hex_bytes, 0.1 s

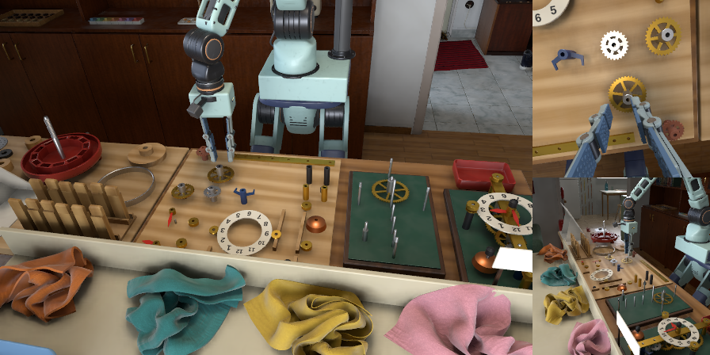R -152 590 879, 1 100 0, -99 1 11, 32. Base. Camera 681, -4 61 79, 100 6 0

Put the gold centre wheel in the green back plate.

7FC821818800800800C46800800800
